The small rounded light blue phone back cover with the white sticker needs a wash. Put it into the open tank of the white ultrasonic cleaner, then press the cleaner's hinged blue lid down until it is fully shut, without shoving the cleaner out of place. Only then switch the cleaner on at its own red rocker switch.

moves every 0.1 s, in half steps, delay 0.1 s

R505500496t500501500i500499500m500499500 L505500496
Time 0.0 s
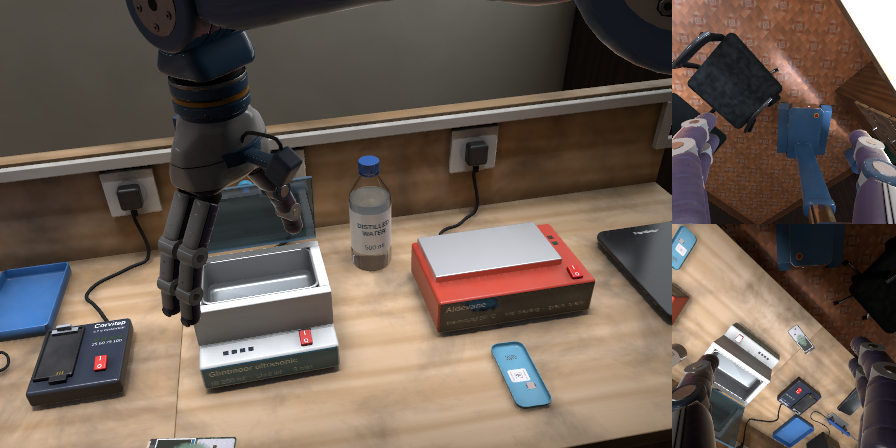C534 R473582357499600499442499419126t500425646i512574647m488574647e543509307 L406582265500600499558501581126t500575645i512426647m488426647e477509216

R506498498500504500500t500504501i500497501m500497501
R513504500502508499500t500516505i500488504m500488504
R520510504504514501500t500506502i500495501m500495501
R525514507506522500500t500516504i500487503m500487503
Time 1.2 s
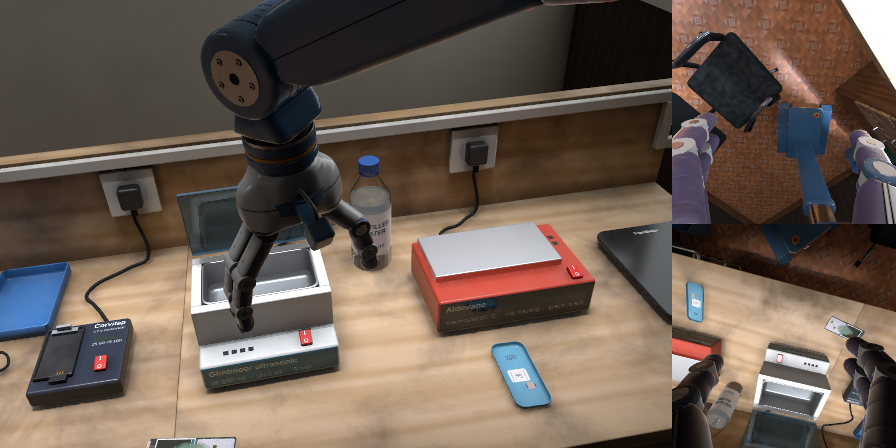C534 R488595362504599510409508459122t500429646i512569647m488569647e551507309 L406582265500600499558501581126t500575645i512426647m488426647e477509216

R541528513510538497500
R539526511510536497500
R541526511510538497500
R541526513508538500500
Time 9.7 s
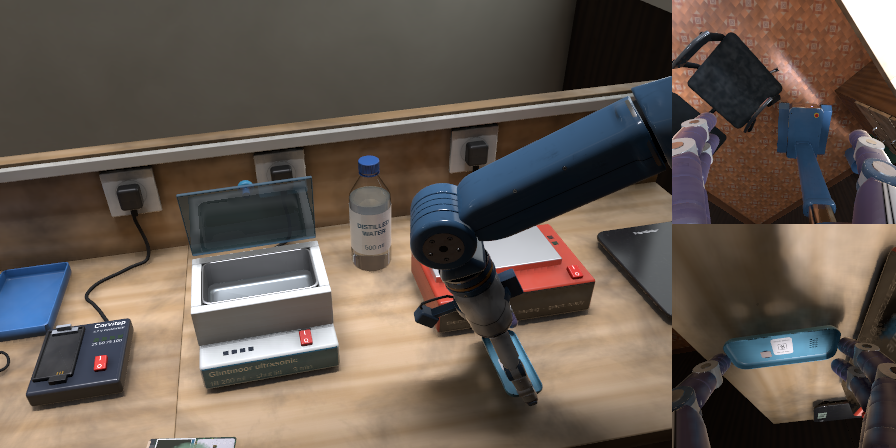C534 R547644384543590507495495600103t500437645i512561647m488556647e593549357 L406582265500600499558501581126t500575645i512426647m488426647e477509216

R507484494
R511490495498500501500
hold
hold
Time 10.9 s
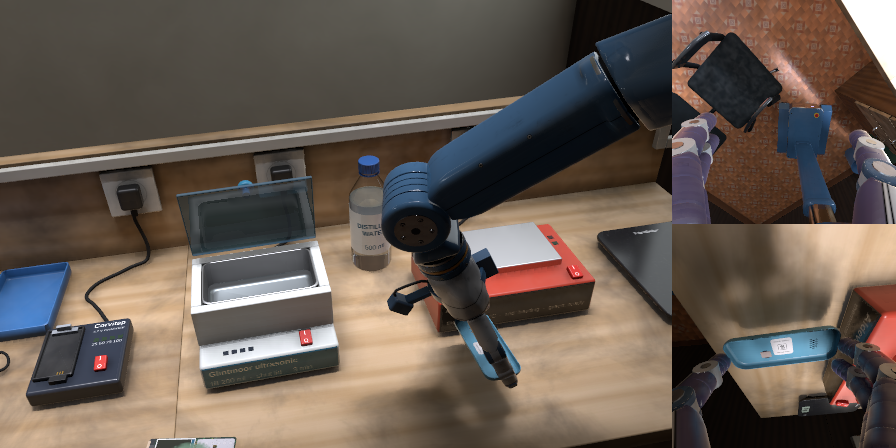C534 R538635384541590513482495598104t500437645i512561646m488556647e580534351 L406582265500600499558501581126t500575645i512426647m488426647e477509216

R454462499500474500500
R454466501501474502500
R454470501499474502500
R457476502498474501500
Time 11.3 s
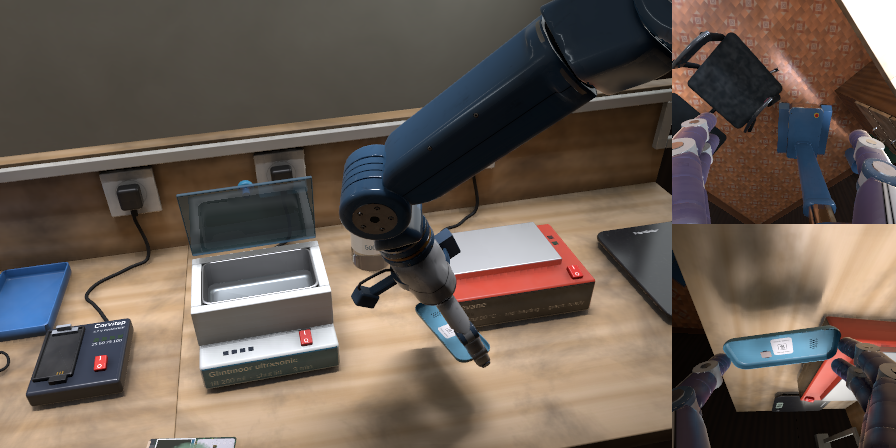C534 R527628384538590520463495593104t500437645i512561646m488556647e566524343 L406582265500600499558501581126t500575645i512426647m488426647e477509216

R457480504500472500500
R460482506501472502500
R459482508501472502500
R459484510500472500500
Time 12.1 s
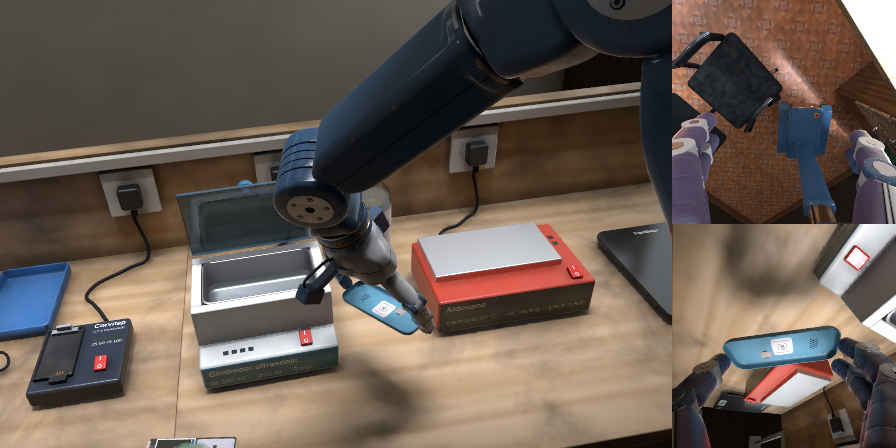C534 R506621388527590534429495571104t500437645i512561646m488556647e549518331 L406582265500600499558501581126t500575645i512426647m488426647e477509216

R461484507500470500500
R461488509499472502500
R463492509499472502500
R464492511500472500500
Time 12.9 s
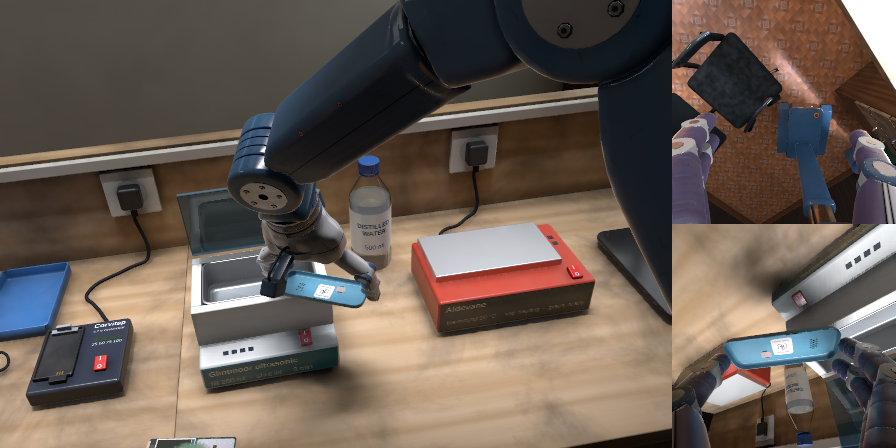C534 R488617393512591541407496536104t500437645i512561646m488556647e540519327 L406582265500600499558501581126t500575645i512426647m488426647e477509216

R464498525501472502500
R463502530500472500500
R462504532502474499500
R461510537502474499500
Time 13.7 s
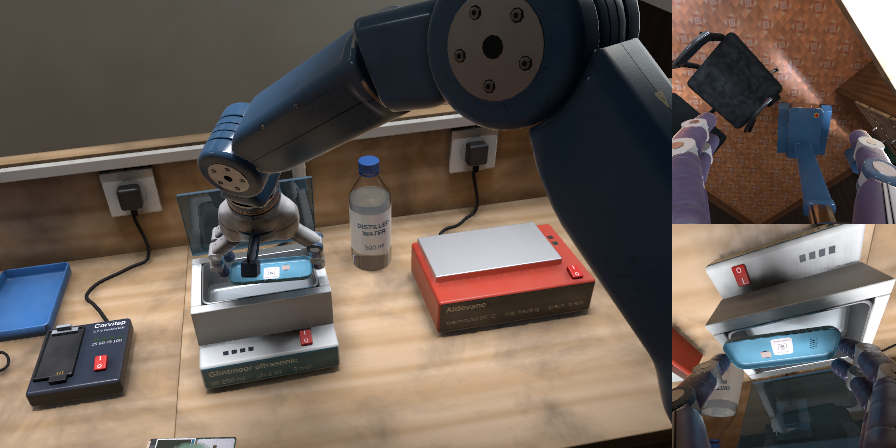C534 R470620407495591542400496498104t500437645i512561646m488556647e532528334 L406582265500600499558501581126t500575645i512426647m488426647e477509216

R488506516502490501500
R498502507
R502498501500498500500
hold
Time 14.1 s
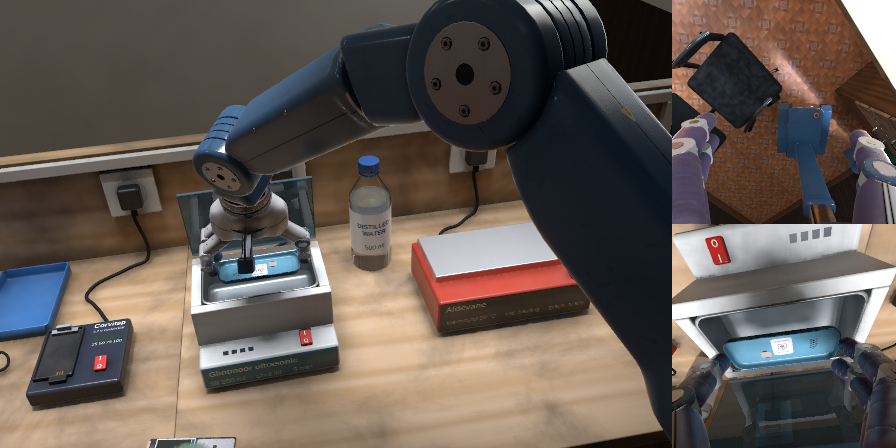C534 R466622411492590542401495490104t500437645i512561646m488556647e530532336 L406582265500600499558501581126t500575645i512426647m488426647e477509216

hold
R508500498
R508504500
R508508500
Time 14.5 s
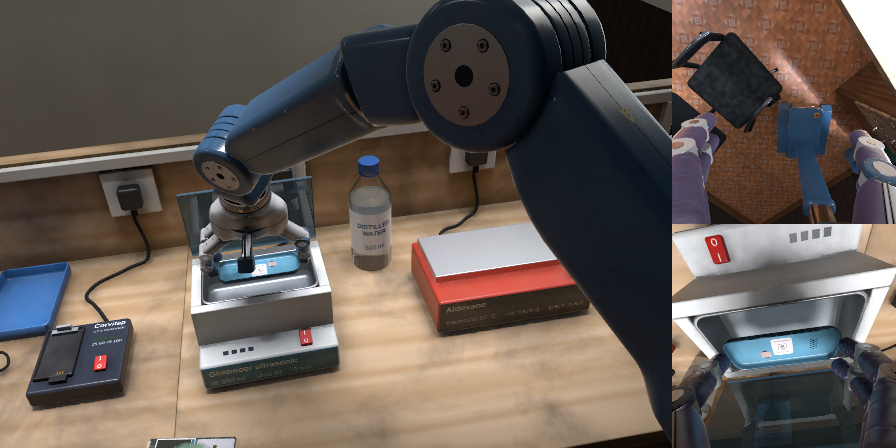C534 R466622411492591541401495490104t500437645i512561646m488556647e530532337 L406582265500600499558501581126t500575645i512426647m488426647e477509216

R506510500
R506512498
R506514498
R506514498
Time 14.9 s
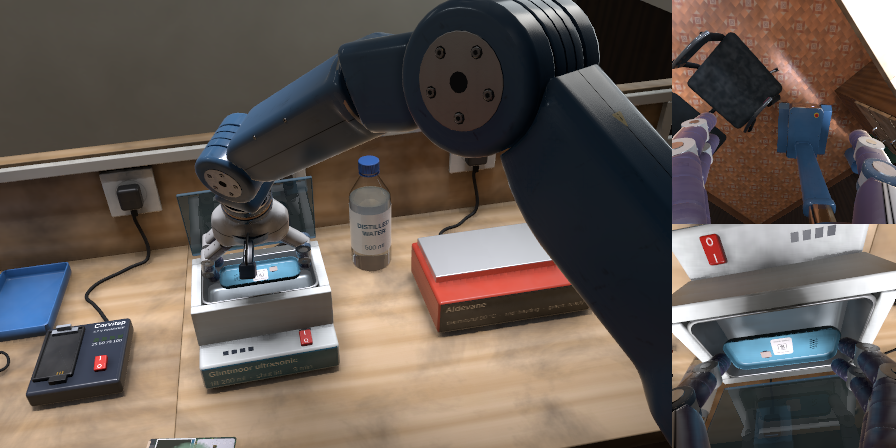C534 R466625411492591541401495490104t500437645i512561646m488556647e529533337 L406582265500600499558501581126t500575645i512426647m488426647e477509216

R506514498
R506514498
R508514498
R508514498
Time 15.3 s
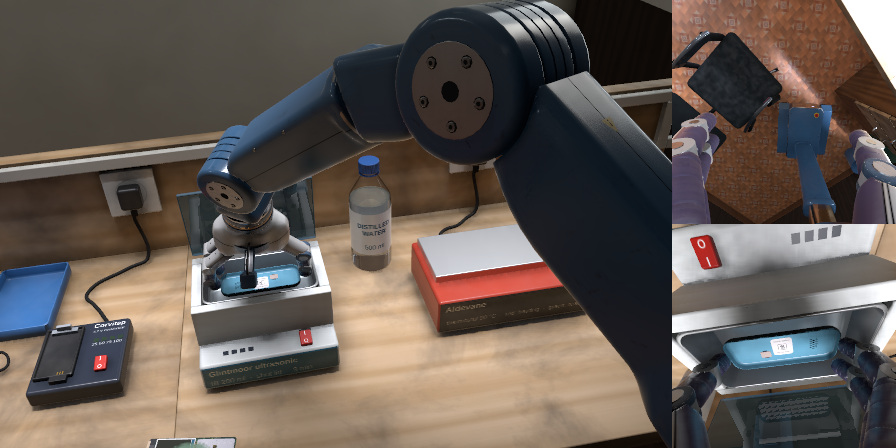C534 R466629411492591541401495490104t500437645i512561646m488556647e528535338 L406582265500600499558501581126t500575645i512426647m488426647e477509216

R508514498
R507514496
R507514496
R506514498
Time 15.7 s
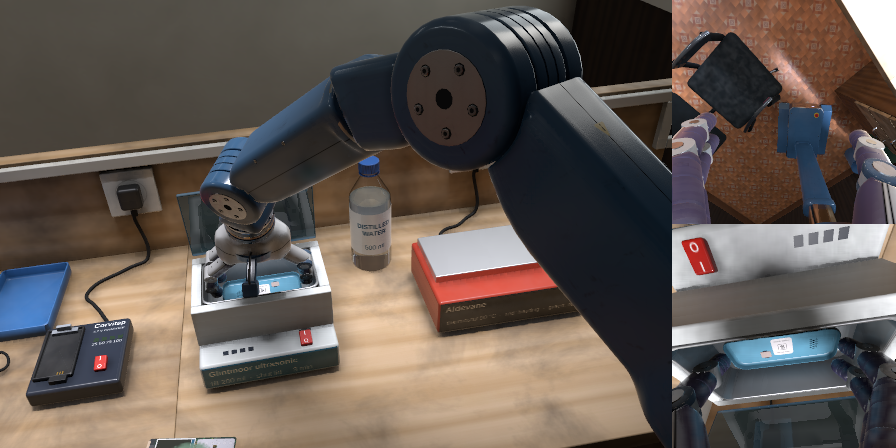C534 R466632411492591541401495490104t500437645i512561646m488556647e528536339 L406582265500600499558501581126t500575645i512426647m488426647e477509216

R506512500
R508508498
R508506498
R508502498
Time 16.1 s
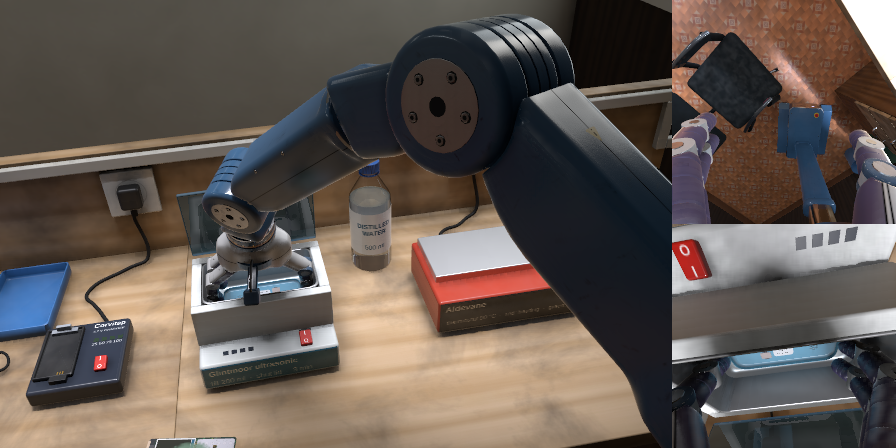C534 R466635411492591541401496490104t500437645i512561646m488556647e527538339 L406582266500600499558501581126t500575645i512426647m488426647e477509216

R508500498
hold
hold
R506502498
R506504500
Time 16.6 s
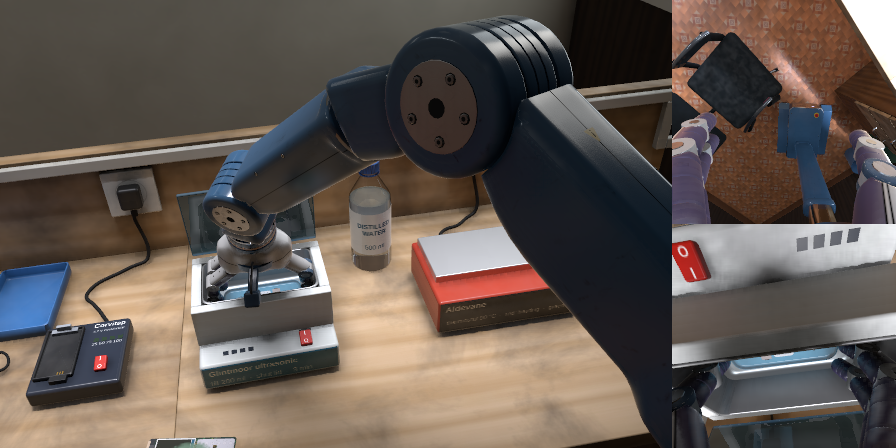C534 R466635411492591541401496490104t500437645i512561646m488556647e527538339 L406582265500600499558501581126t500575645i512426647m488426647e477509216

R506506498
R508504498
hold
hold
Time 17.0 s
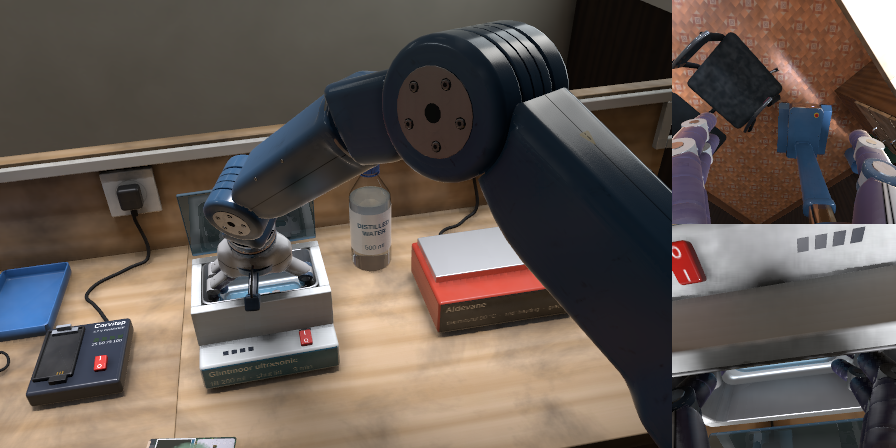C534 R466637411492591541401495490104t500437645i512561646m488556647e526539340 L406582265500600499558501581126t500575645i512426647m488426647e477509216

hold
hold
Rt500499501i500500501m500504500
R506498498t500497501i500503501m500508500
Rt500497500i500504500m500508500
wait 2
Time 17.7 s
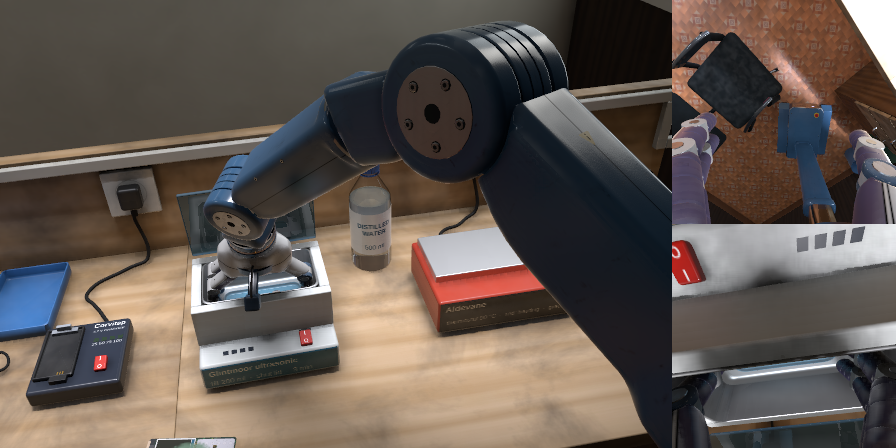C534 R465637411492591541401495490110t500435646i512563647m488563647e526539340 L406582265500600499558501581126t500575645i512426647m488426647e477509216

Ri500503500
Rt500497499
hold
Rt500496499i500503499
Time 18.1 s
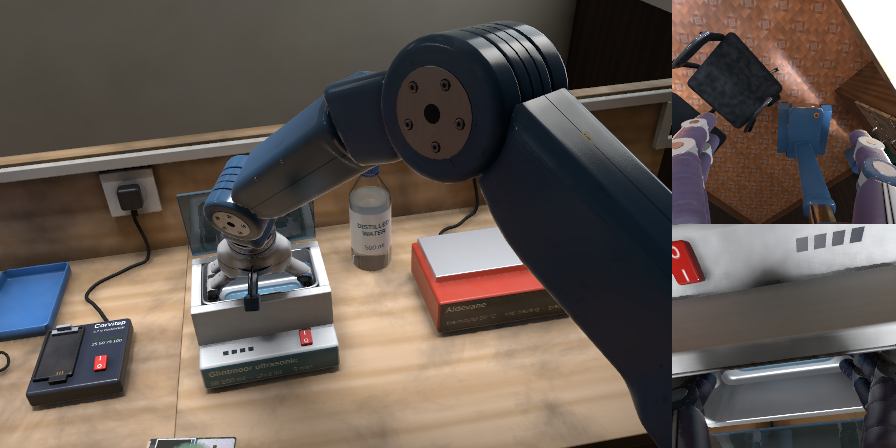C534 R465637411491591541401495490110t500436646i512564647m488564647e526539340 L406582265500600499558501581126t500575645i512426647m488426647e477509216

Rt500495499
Ri500503499
Rt500495498i500504498
R510496497t500495498
R508492498t500494498i500505498
R508486498
R508476498t500493498i500506499
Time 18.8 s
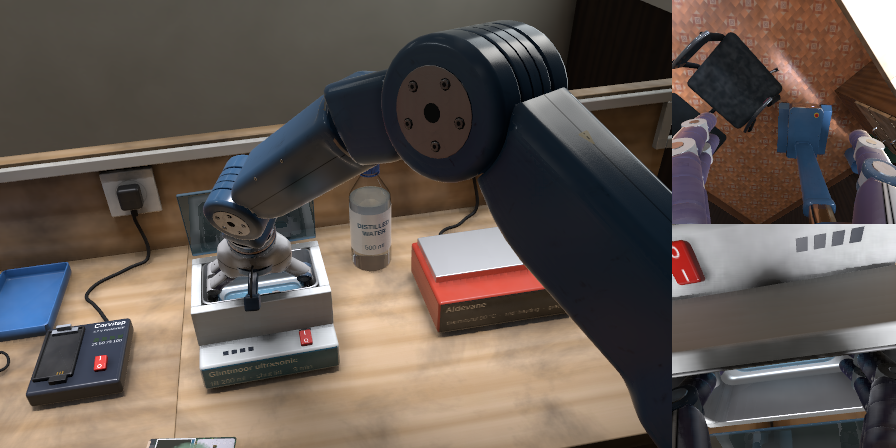C534 R465637411492591541401495490110t500436646i512563647m488564647e526539340 L406582266500600499558501581126t500575645i512426647m488426647e477509216

R508470498t500493498i500507498
R507468496
R510466497i500507498
R510462497t500493497
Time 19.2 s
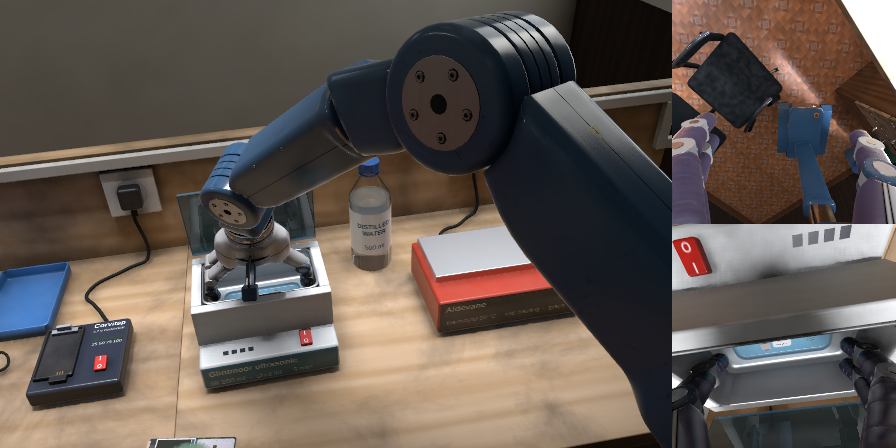C534 R465633411492591541401495490111t500435646i512563647m488564647e527537339 L406582266500600499558501581126t500575645i512426647m488426647e477509216

R510460497i500508497
R510460497i500505498
R509454495t500493498
R508448491502500499500i500499500
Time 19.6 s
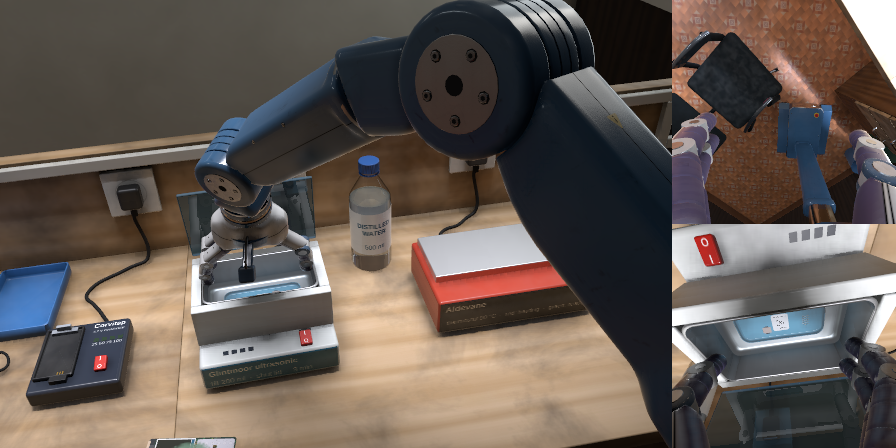C534 R465625411491591542401495490117t500432644i512569645m488564647e529533337 L406582265500600499558501581126t500575645i512426647m488426647e477509216

R507440488t500502501i500496501
R506436486504500501500t500505502
R506434486t500505502i500497501
R507432488504502501500t500503501i500498501
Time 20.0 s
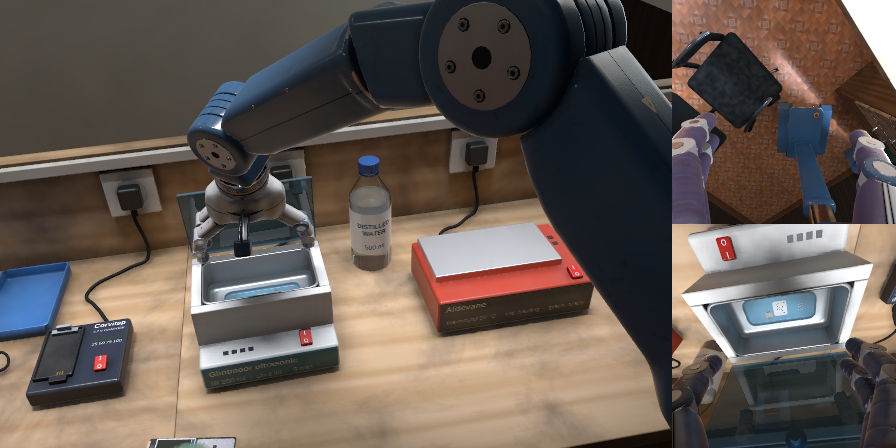C534 R466614409491590543401495489118t500430644i512567646m488564647e532528334 L406582265500600499558501581126t500575645i512426647m488426647e477509216

R506434492504502501500
R506436498504500501500
R503442512504500501500
R503450524
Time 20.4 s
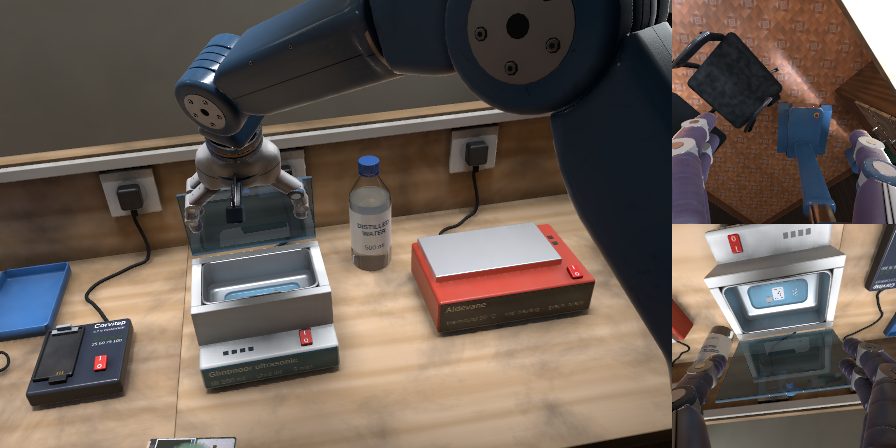C534 R466600408490589545401495489114t500433645i512565646m488564647e535523330 L406582265500600499558501581126t500575645i512426647m488426647e477509216

R501462537
R497472547
R498486549
R500502544499502498500
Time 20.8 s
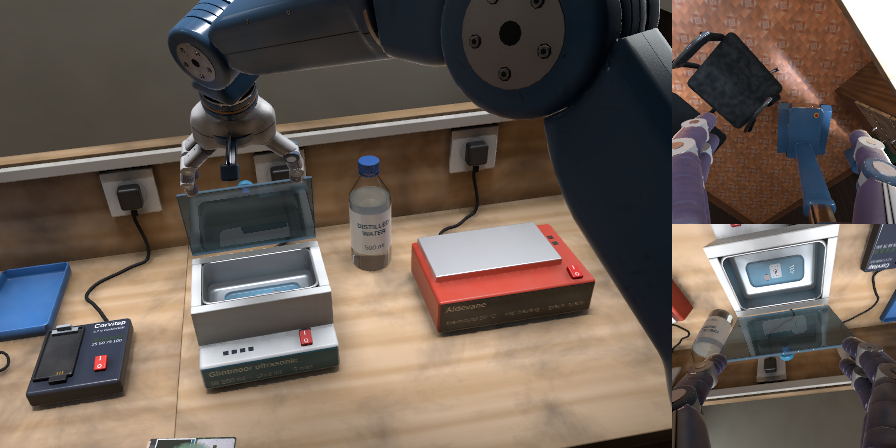C534 R465592416490588546401495489114t500434645i512565647m488564647e534526333 L406582265500600499558501581126t500575645i512426647m488426647e477509216

R504516534
R507528523499500498500
R509530516
R509532510
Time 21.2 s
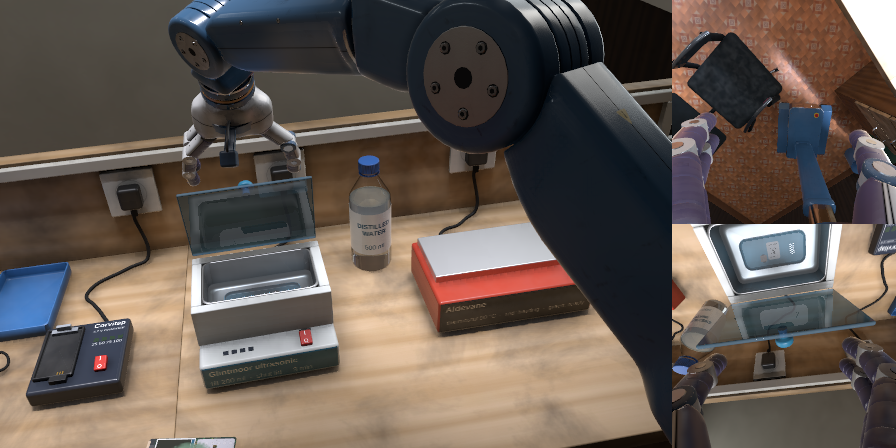C534 R463594424492589545401496490114t500434645i512565647m488564647e530534338 L406582266500600499558501581126t500575645i512426647m488426647e477509216

R509530502
R511526495
R512520492
hold
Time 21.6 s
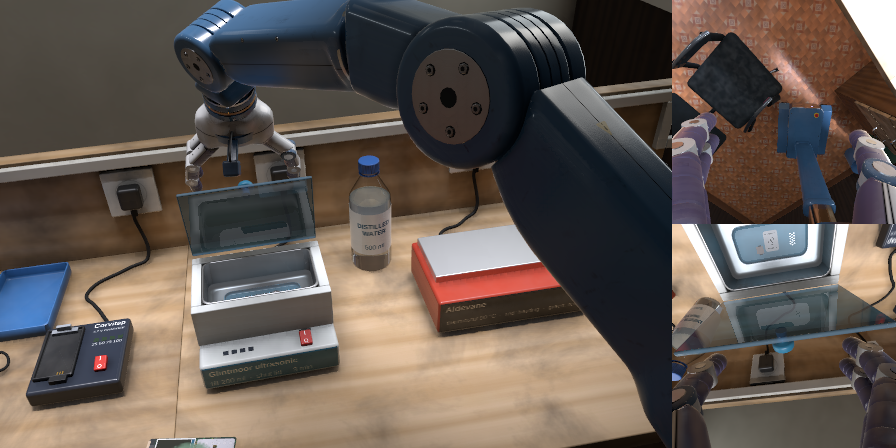C534 R463599427491588546401495489114t500434645i512565647m488564647e529537340 L406582266500600499558501581126t500575645i512426647m488426647e477509216

hold
hold
hold
R513514488
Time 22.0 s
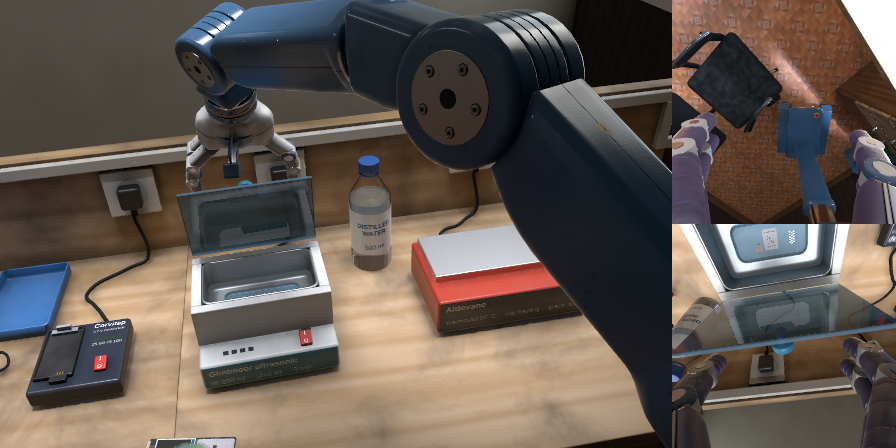C534 R463599427491588546401495489114t500434645i512565647m488564647e529537340 L406582265500600499558501581126t500575645i512426647m488426647e477509216

hold
R514512483
R516508477
R515504473499500498500
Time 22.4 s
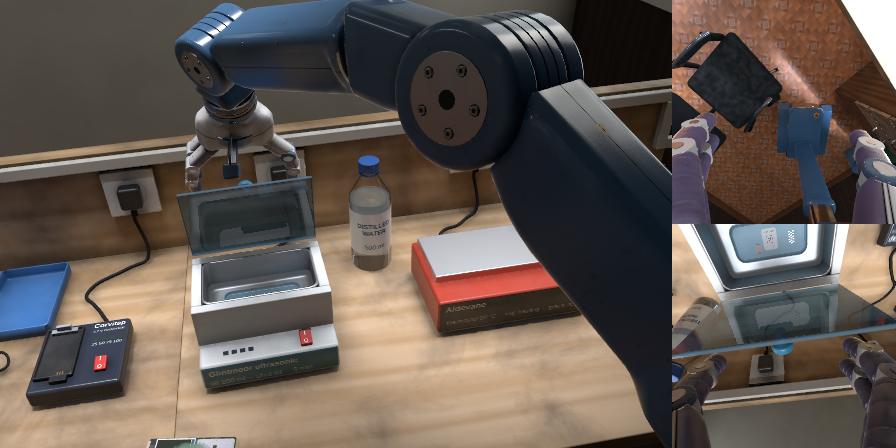C534 R462599427491588546401495489114t500434645i512565647m488564647e529537340 L406582265500600499558501581126t500575645i512426647m488426647e477509216

R514504471
R514502471500502500500
R514504471
R514506471
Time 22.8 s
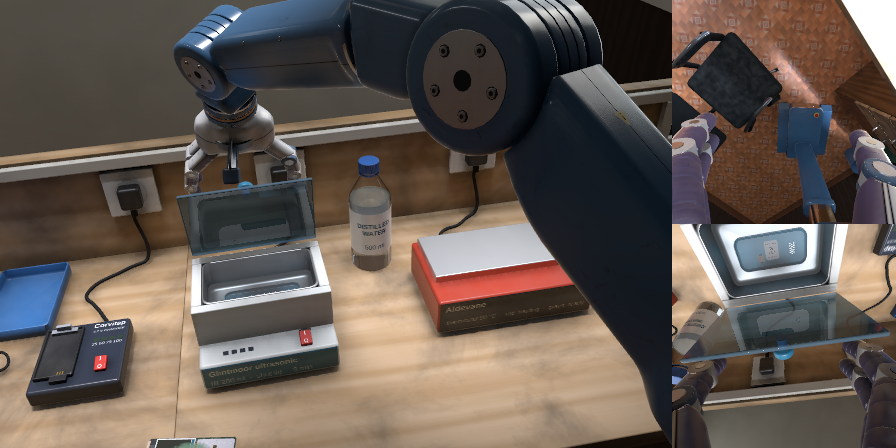C534 R463599423491588546401495489114t500434645i512565647m488564647e530533338 L406582265500600499558501581126t500575645i512426647m488426647e477509216

R514506469
R512504469500500500500
R512504471
R513506473
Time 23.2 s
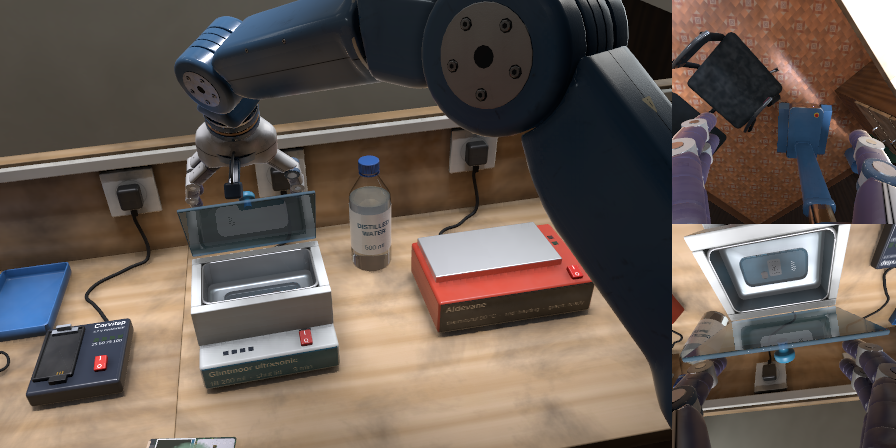C534 R464600417491588546401495489114t500434645i512565647m488564647e533529335 L406582265500600499558501581126t500575645i512426647m488426647e477509216

R511510474
R511512474
R510514476
R510512478
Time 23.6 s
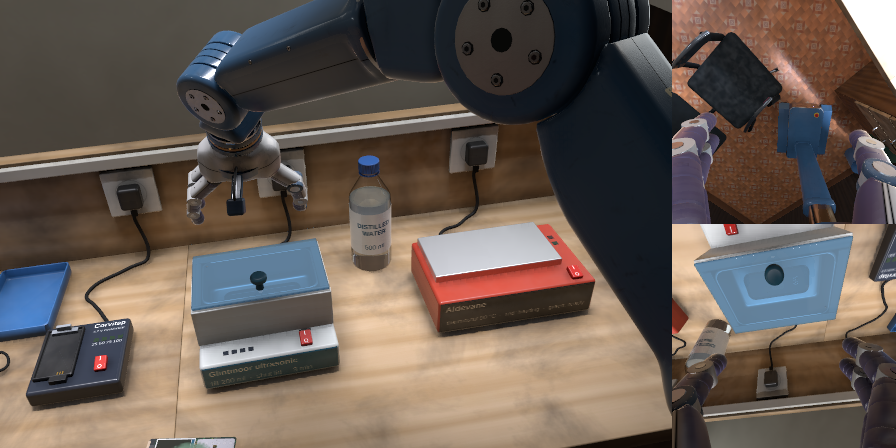C534 R465603412491588546401495489114t500434645i512565647m488564647e534526332 L406582265500600499558501581126t500575645i512426647m488426647e477509216

R510514478
R508514479
R507516481
R506512486
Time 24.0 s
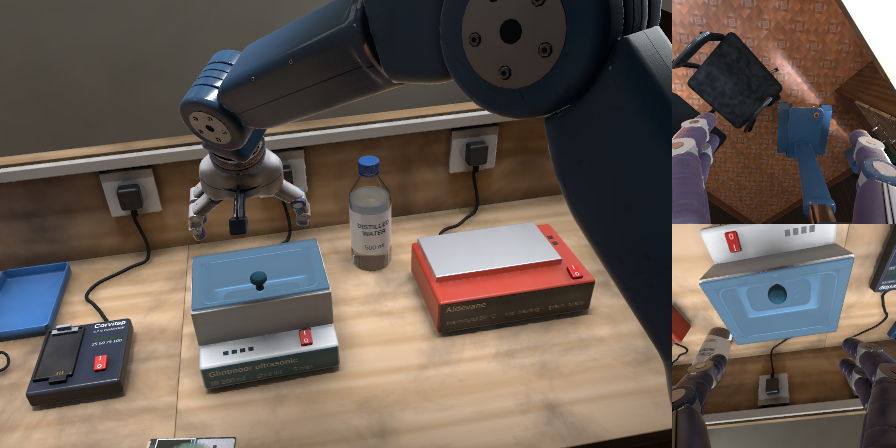C534 R466606408491588546401495489114t500434645i512565647m488564647e534524330 L406582265500600499558501581126t500575645i512426647m488426647e477509216

R507510489
hold
hold
R506498498
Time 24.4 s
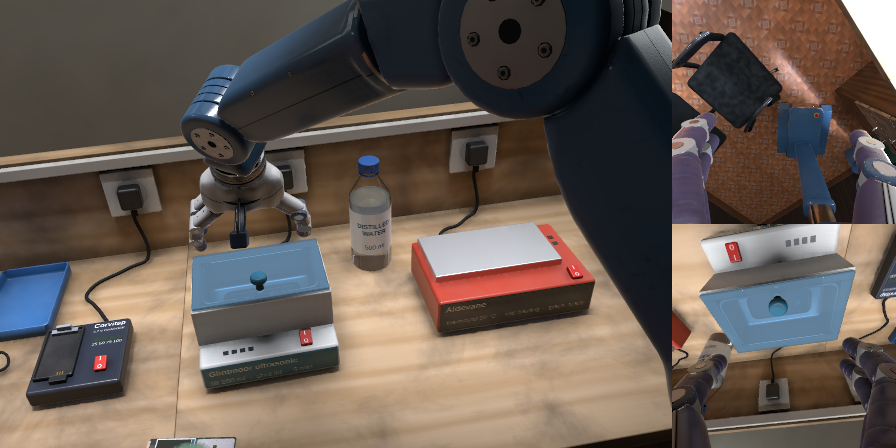C534 R466608406491588546401495489114t500434645i512565647m488564647e534524330 L406582265500600499558501581126t500575645i512426647m488426647e477509216

hold
R505500496
R506504492
R507512488
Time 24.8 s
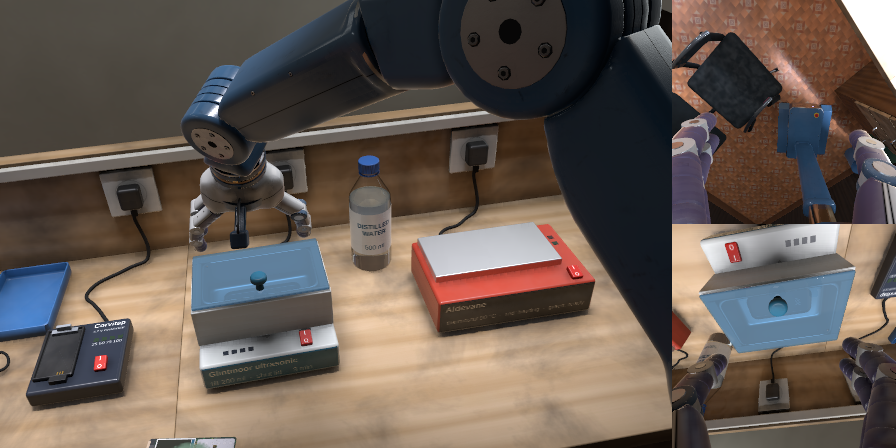C534 R466608406491588546401495489114t500434645i512565647m488564647e534524330 L406582265500600499558501581126t500575645i512426647m488426647e477509216

R509522483
R510530478
R509534481
R509536483
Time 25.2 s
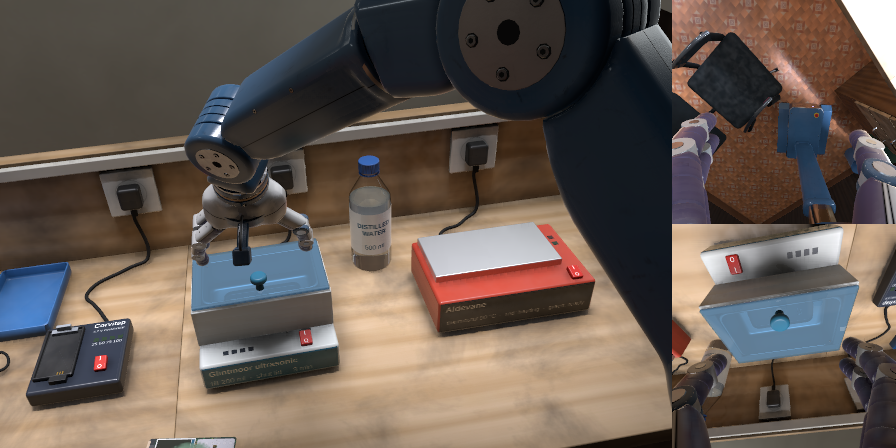C534 R467613403491588546401495489114t500434645i512565647m488564647e533524329 L406582265500600499558501581126t500575645i512426647m488426647e477509216

R509536487
R508530491
R507524494
R507518496
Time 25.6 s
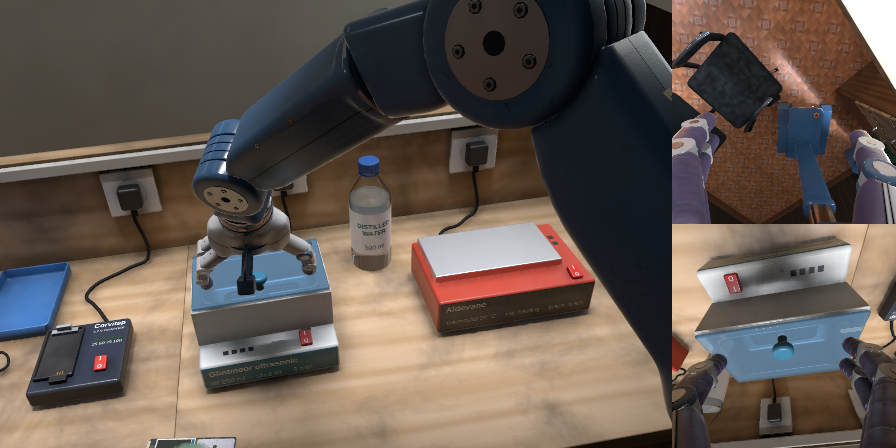C534 R467620401491588546401495489114t500434645i512565647m488564647e532525329 L406582265500600499558501581126t500575645i512426647m488426647e477509216

R505514496
R506508498
R506508498
Rt500501501
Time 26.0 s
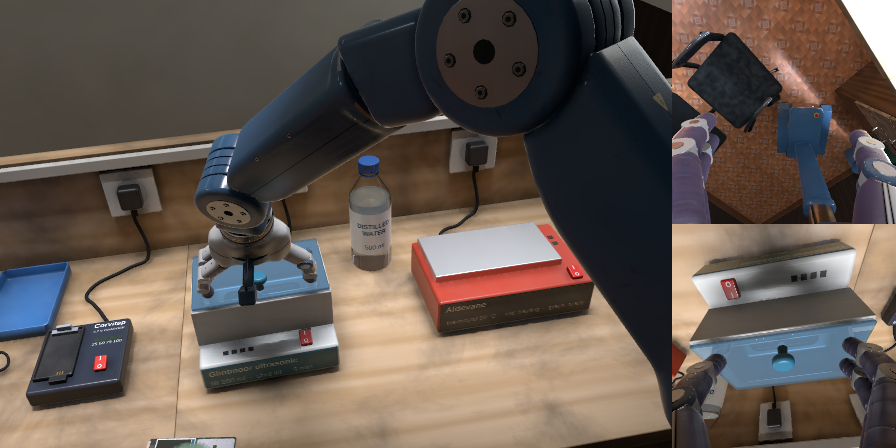C534 R467623401491588546401495489115t500433645i512565646m488564647e530526330 L406582265500600499558501581126t500575645i512426647m488426647e477509216

hold
hold
R508496498500498500500
R507486496499496498500t500502500
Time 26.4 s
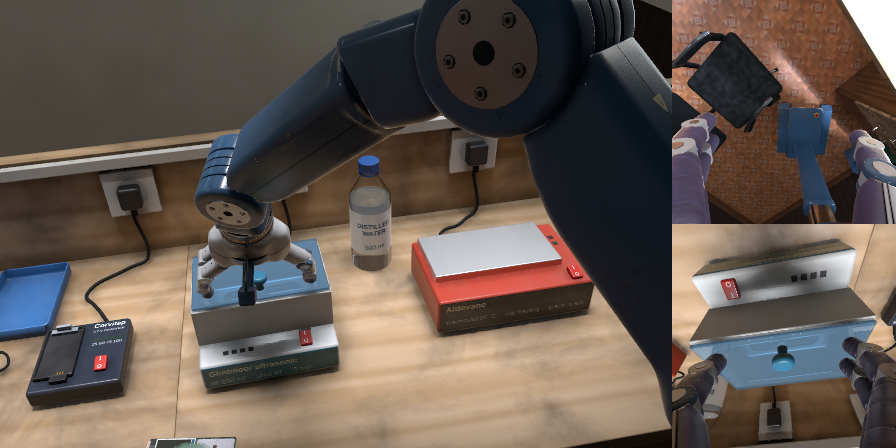C534 R467623401491588547401495489114t500433645i512565646m488564647e530526330 L406582265500600499558501581126t500575645i512426647m488426647e477509216

R505480482498488494500
R506480465497480488500t500500499
R506488450496474487500t500499500
R503500447496472487500
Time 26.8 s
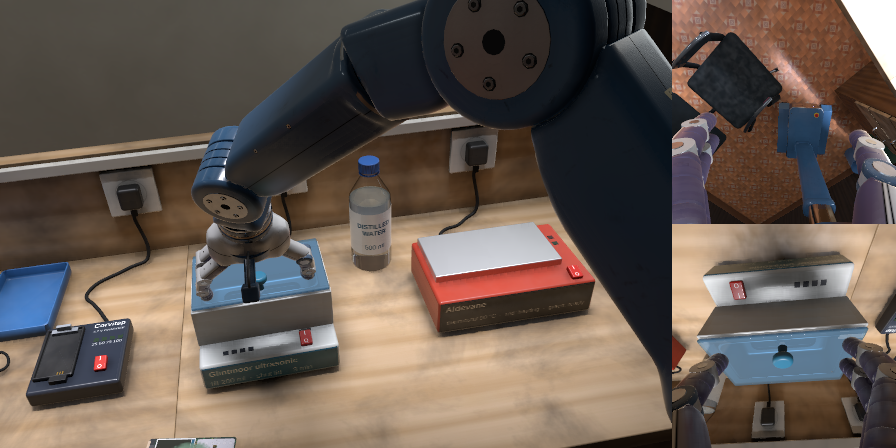C534 R467620397491589544402500481113t500435645i512565647m488564647e531524327 L406582266500600499558501581126t500575645i512426647m488426647e477509216

R502512451495470485500
R504524457495468485500
R508532464495468485500
R510538470495470485500
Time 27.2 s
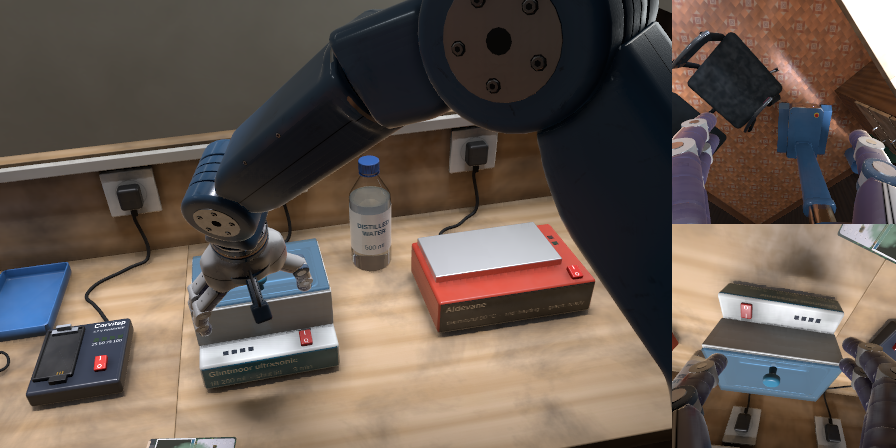C534 R467622388492591540409509461114t500434646i512565647m488564647e530522322 L406582265500600499558501581126t500575645i512426647m488426647e477509216

R510542478494470487500
R510544485495472489500
R510542493497476490500
R510536497498482492500
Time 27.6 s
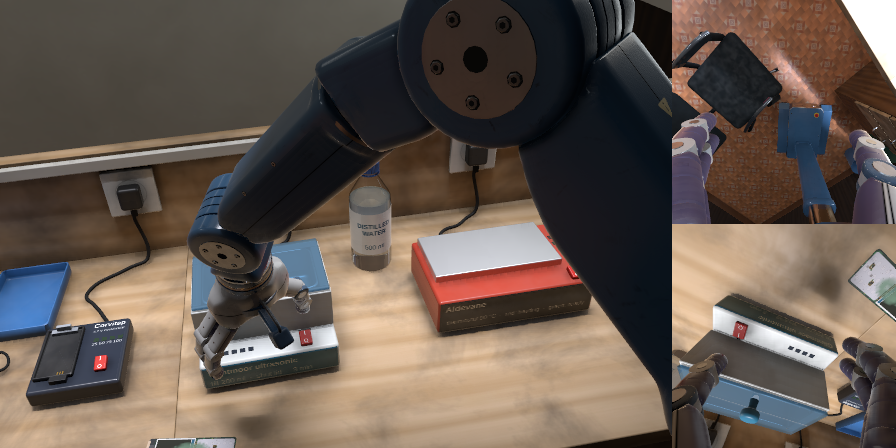C534 R468631383492593535420515441114t500434646i512565647m488564647e527524323 L406582265500600499558501581126t500575645i512426647m488426647e477509216

R508526500498488494500
R508518498499494498500
R506508498502498499500
hold
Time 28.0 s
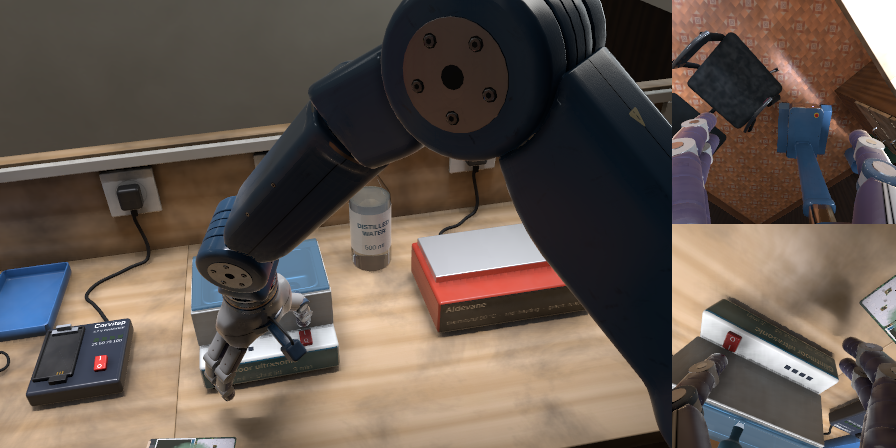C534 R469638383493594533427518434114t500434646i512565647m488564647e525527325 L406582266500600499558501581126t500575645i512426647m488426647e477509216

hold
R506502498500500500500
R506508498
R506510498
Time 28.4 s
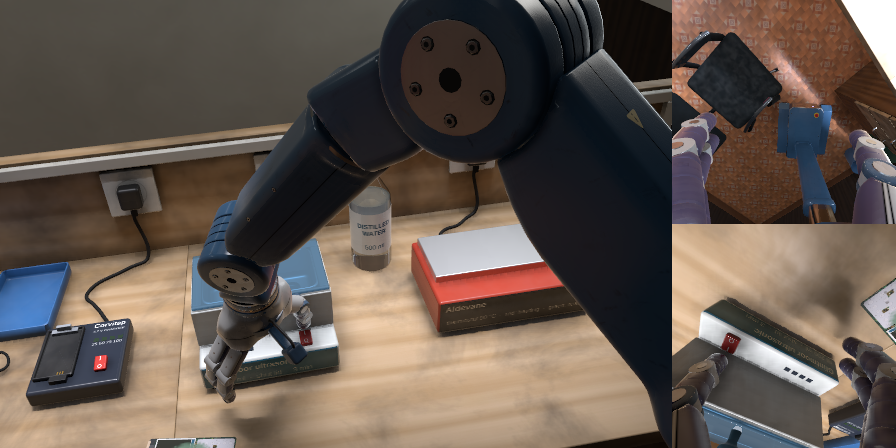C534 R469638383493594533427518434114t500434646i512565647m488564647e525527325 L406582265500600499558501581126t500575645i512426647m488426647e477509216

R506508498
R506506498
R506506498
R504506499
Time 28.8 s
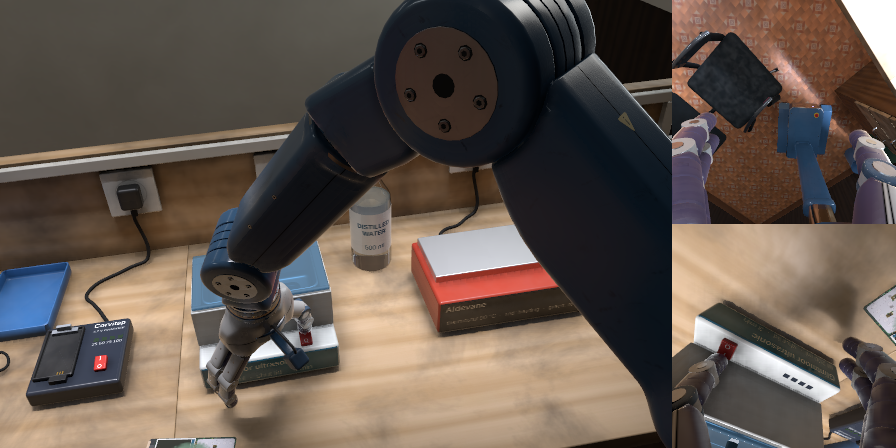C534 R469640383493594533428518434114t500434646i512565647m488564647e524528326 L406582265500600499558501581126t500575645i512426647m488426647e477509216

R503504497
hold
R506502498
R506500498t500502500
